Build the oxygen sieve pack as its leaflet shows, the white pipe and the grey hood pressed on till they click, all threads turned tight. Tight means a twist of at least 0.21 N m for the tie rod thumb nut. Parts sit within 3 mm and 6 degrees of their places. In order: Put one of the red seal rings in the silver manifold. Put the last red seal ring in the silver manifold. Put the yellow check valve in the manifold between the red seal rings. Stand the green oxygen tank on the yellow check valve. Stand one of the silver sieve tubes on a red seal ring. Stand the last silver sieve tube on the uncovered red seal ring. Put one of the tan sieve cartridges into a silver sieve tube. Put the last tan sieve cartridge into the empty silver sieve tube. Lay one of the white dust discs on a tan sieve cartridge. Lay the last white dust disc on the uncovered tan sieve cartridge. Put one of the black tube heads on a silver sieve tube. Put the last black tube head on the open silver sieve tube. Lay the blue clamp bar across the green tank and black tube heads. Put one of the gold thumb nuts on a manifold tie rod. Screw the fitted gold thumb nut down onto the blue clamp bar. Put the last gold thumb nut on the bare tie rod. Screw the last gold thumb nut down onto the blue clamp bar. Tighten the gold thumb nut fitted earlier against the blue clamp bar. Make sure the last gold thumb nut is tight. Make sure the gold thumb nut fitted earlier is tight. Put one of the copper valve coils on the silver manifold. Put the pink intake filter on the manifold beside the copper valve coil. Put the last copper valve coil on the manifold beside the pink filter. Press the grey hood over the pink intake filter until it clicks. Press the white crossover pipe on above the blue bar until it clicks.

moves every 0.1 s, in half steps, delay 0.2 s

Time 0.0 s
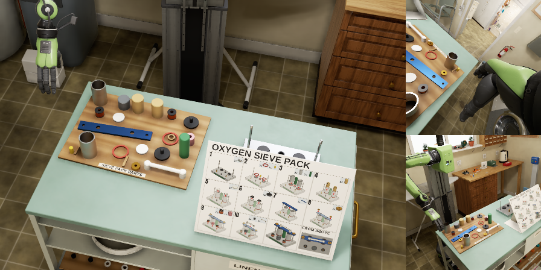C551 R391829569500600500497500400096t515488623i521606624m504606625r487607622e380722635

hold
R504494500494504498500
R511488500487508495500
R519482501480512492500
R523478501474516490500
R529478497470520488500
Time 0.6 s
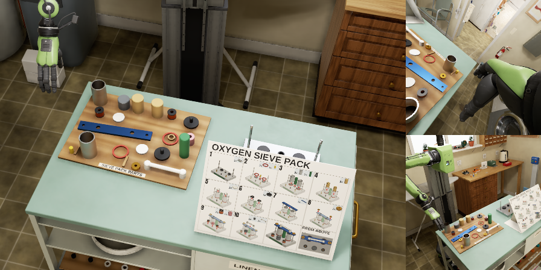C551 R393827568503600492492492401096t515488623i521606624m504606625r487607622e377726643

R533480492470522488500
R536482486472522489500
R538484481472524489500
R540486475475526488500
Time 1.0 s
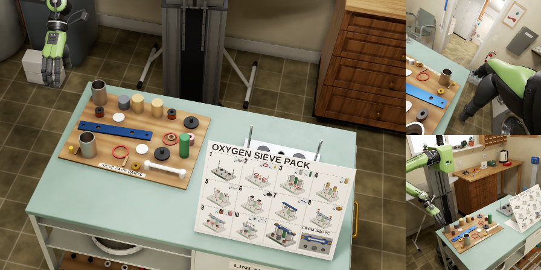C551 R399822566509595471476473407096t515488623i521606624m504606625r487607622e377746662

R543486468477526487500
R545484462479526487500
R550484455484526487500
R556482447489526485500
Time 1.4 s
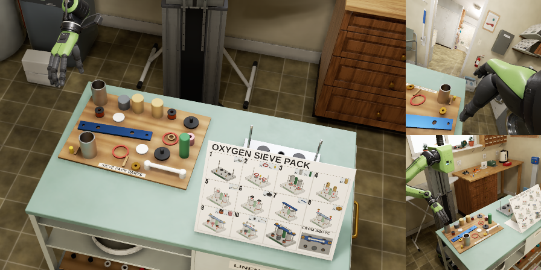C551 R408819560510588453456462419096t515488623i521606624m504606625r487607622e389776671

R559480440495524481500
R564478433498524478500
R567476425506520474500
R570472422511516472500
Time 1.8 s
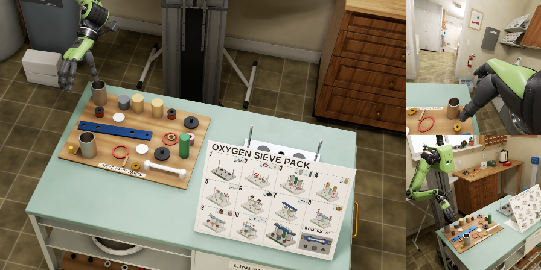C551 R420814547512584447437466431096t515488623i521606624m504606625r487607622e413802660

R571470421515512469500
R569466420518510471500
R568464422523508470500
R569460424523506470500
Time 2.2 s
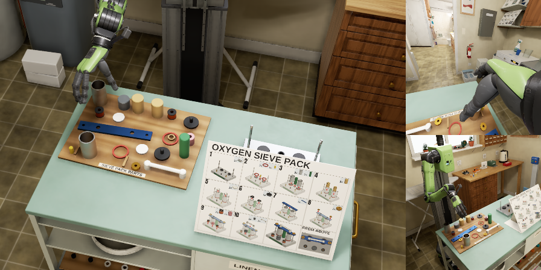C551 R436808531525585454425488435096t515488623i521606624m504606625r487607622e436809633

R570460427525504471500
R571458431526504474500
R572456432526504474500
R575454435526504474500
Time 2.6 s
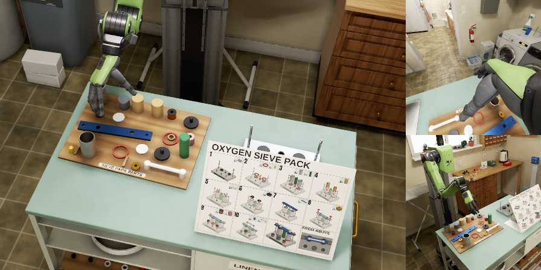C551 R451800516542585469423516438096t515488623i521606624m504606625r487607622e450799607

R576454440526504478500
R574454445525504480500
R571456451524506484500
R567458456522506487500
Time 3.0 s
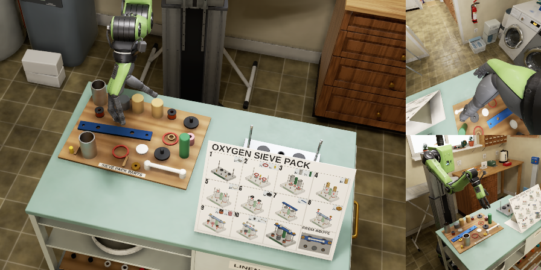C551 R468790504556581484426540446096t515488623i521606624m504606625r487607622e460780589

R565458461520506489500
R564460470516508491500
R562462475516508493500
R559462481515508495500
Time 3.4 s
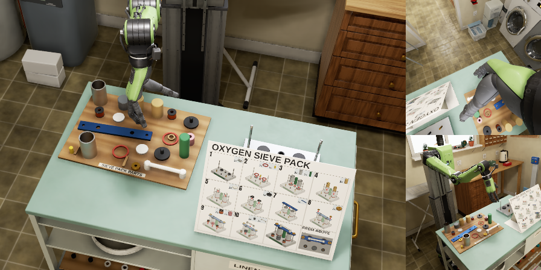C551 R483782496562578493428554457096t515488623i521606624m504606625r487607622e467760579

R558462484512508498500
R551468490509508499500
R539474494504508500500
R522484498
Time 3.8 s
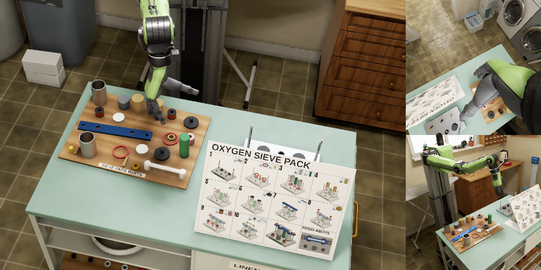C551 R495774493563577497427559466096t515488623i521606624m504606625r487607622e473740575

R509492499500502500500
hold
hold
hold
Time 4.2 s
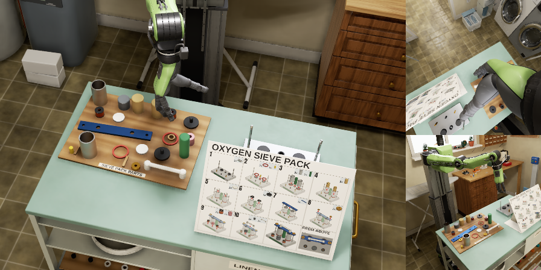C551 R498772493563577496426559468096t515488623i521606624m504606625r487607622e475735575

Rm500498500
Ri498500500m500481499r500489501
Ri496500500m500456485r500458494
Ri495500500m502446462r502437467
Rm502461457r503451448
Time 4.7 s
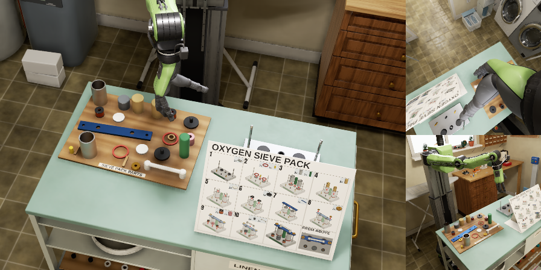C551 R498772493563577496426559468096t515488623i520606624m504593625r487598622e475735575

Ri498500500m502484470r502480459
Rr501497481
Rm500499494r500499493
Rt500501500i500499500m500500496r500500495
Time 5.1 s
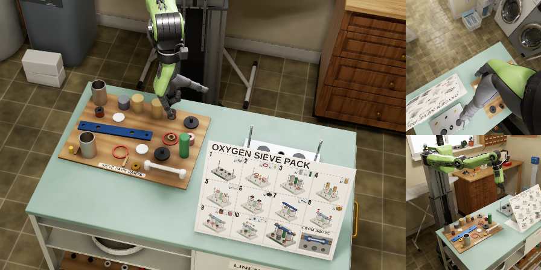C551 R498772492563577496426559468072t515488623i516605624m506544579r490540573e475735575

R494502504500496500500t500509501i500491501m500500497r500501496
R486506509500492500500t500514501i500488501
R474518517501484503500t500514499i500485495
R462534524502472505500t500512493i500489493
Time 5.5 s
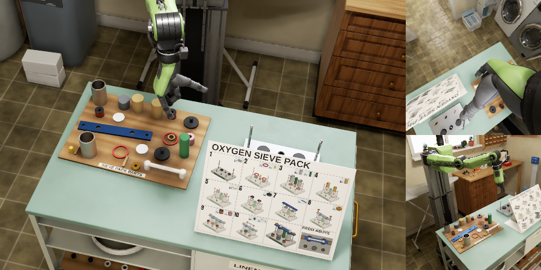C551 R497772493563577497426559467063t515494624i515599625m506544575r490540566e474738575

R460542525501466509500i500494493
R466542521501464509500t500503494
R474536517499462508500t500502501i500497499
R479532515499462508500t499500499i499500500
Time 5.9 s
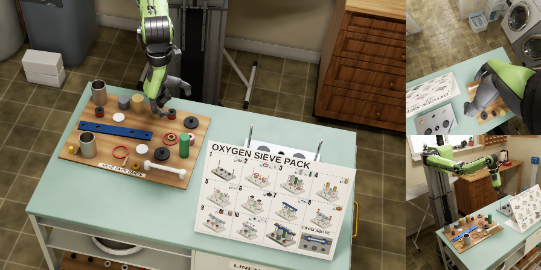C551 R489779498559580510432556453041t515509618i515585618m506544574r490540566e470750576

R482532512499464508500t497500499
R483530510497464507500t500500498i500501500
R480530511497464507500
R482528512496464509500
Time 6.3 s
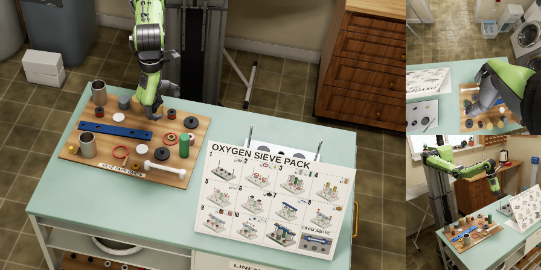C551 R485786501549584524444552435040t514509617i515584617m506544574r490540566e468755577

R483530510496462509500
R485530511494462509500
R484532513494464509500
R483534515493466508500
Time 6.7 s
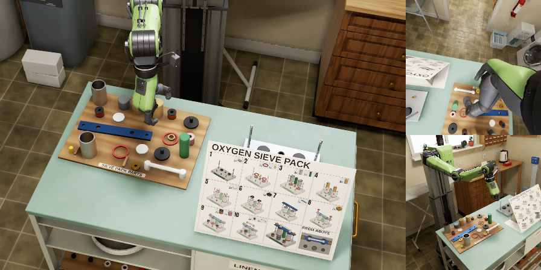C551 R480793504536587533461546421040t515509616i515584617m506544574r490540566e466761579

R481538516490466509500
R477542519489466511500
R472550521487466512500
R469560524484468513500
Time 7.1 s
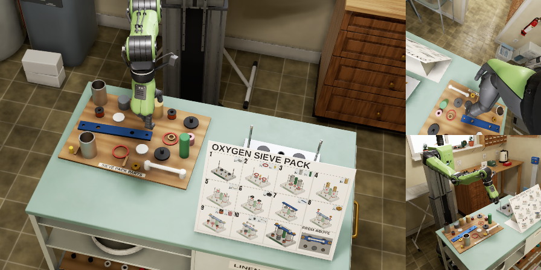C551 R476800507521591535480539410040t515509616i515584617m506544574r490540566e465770583

R464574531481474514500
R458582535478480513500
R455590538477488514500
R455592538478492513500
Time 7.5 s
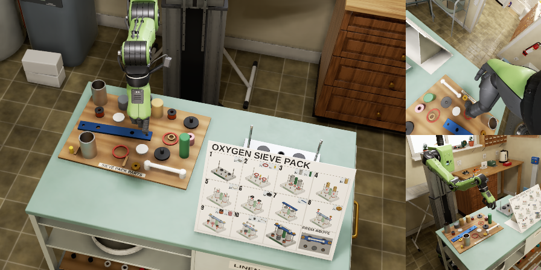C551 R468814512506596526497526404040t515509616i515584617m506544574r490540566e462788594

R455594536478498511500
R454594533481502510500
R454594533486504509500
R455596532488504508500
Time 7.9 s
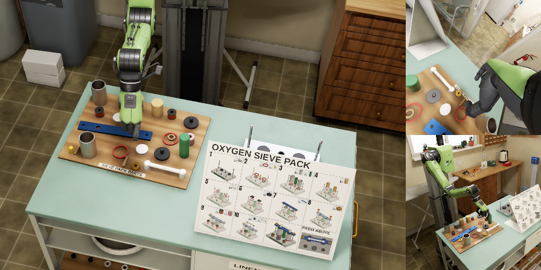C551 R458834519496599510500510400040t515509616i515584617m506544574r490540566e457803611

R458596530490506504500
R458598529492508503500
R467588523495506502500
R475572518497504501500
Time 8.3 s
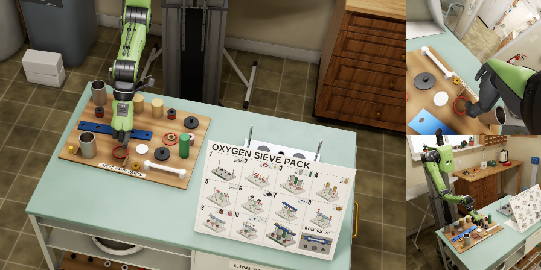C551 R448854525492600502496501400040t515509616i515584617m506544574r490540566e453809623

R486546509
R494520504
R500504500500500500500
R500500500
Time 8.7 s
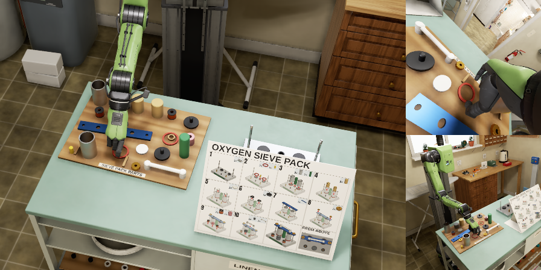C551 R444867529491600501493500400040t515509616i515584617m506544574r490540566e451810625

hold
R498506499
R498516499
R500522500
R501524498
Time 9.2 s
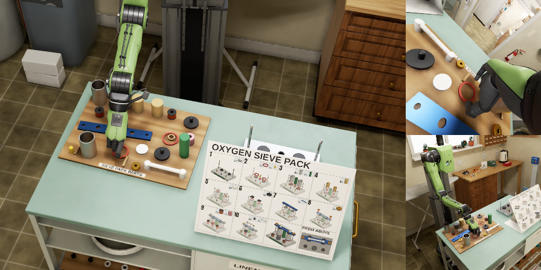C551 R444868528491600501493500400040t515509616i515584617m506544574r490540566e451810625

R500518500
R500508500
hold
hold
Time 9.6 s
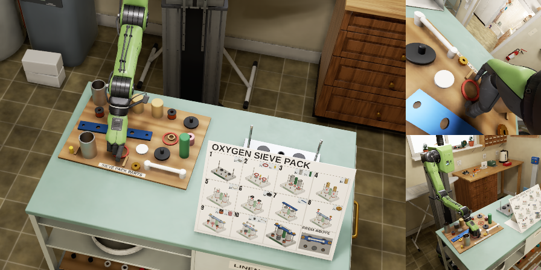C551 R444873528491600501493500400040t515509616i515584617m506544574r490540566e451809624

R500504500t500503495i500495492
R500506500t500504493
R500506500t501504493i501496493
R500506500t501504495i501496497
R500506500t501504497i501496499
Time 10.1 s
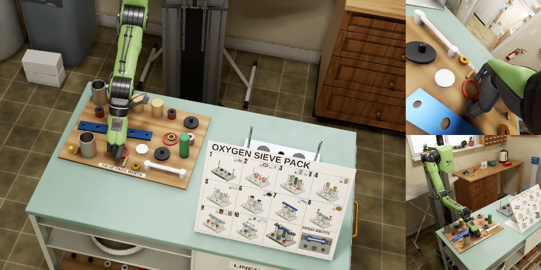C551 R444874528491600501493500400034t515513611i515579610m506544574r490540566e451809624

R500504500t500502499i500501500
R502506501t500503500i500498500m500500499r500500499
Rt500505500i501494499m500500497r500500497
hold
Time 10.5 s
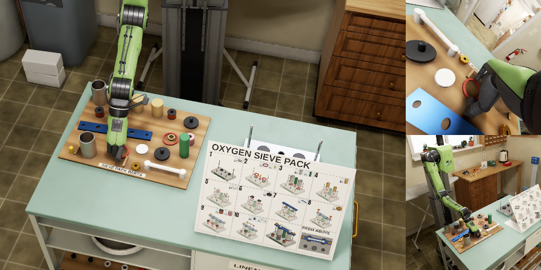C551 R444874528491600500493500400031t516515608i516579608m506544574r490540566e452809623

Rm500500497r500500497
Rt500505499m500500497r500500497
Rm500500497
Rm500500497r500500497
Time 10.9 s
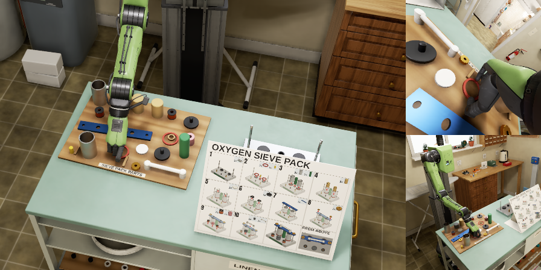C551 R444874528491600500493500400031t516515608i516579608m506544571r490541562e452809623

hold
R499504502m500500497r500501497
R499488502
R499468502m500500497r500501498
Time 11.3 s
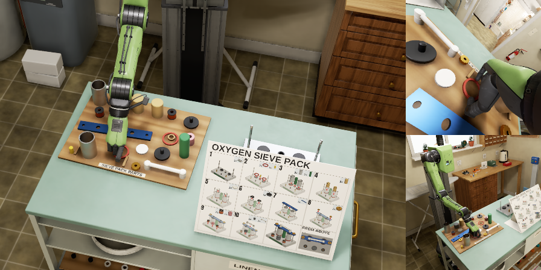C551 R444874528491600500493500400031t516515608i516579608m506544567r490541558e452809623

R500442500500502500500
R500424500m500501498r500501499
R500416500500502500500
R500420500
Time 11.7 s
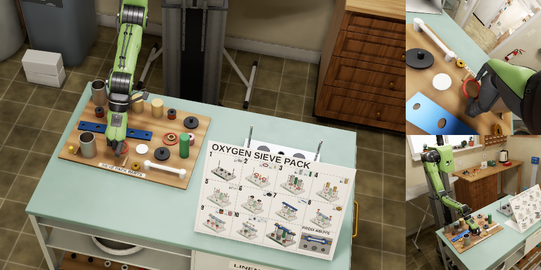C551 R444863528491600500492500400031t516515608i516579608m506544564r490542556e451810625

R501430498500502500500
R501444498
R500468500
hold
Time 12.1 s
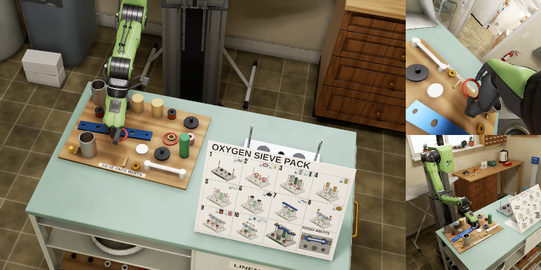C551 R444849528491600500491499400032t516515608i516579608m506545563r490543556e450810625

hold
hold
B498500504
B492500515
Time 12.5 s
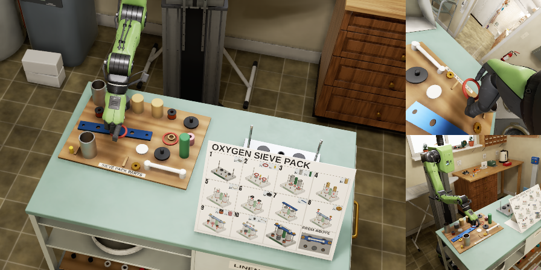C551 R444847528491600500491500400032t516515608i516579608m506545563r490543556e450809625

B484500530
R503496503 B475499546
R505496504500500500500 B468498559
B464498567
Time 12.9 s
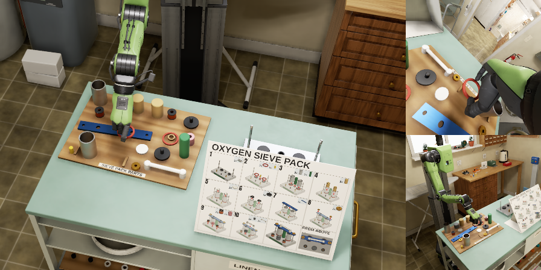C551 R455848530491600500499500400032t516515608i516579608m506545563r490543556e454809627

B462498570
R498500499 B461497572
B462497570
B466498561
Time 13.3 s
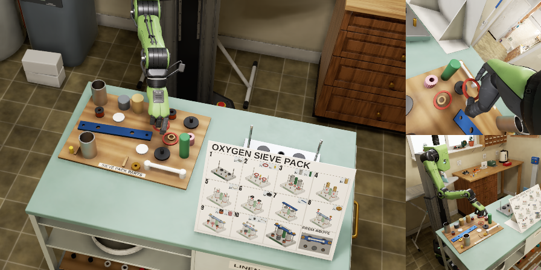C551 R485847539491600498519500402032t516515608i516579608m506545563r490543556e464809633

B472499549
B480499536
R499502497 B489499522
B496500509
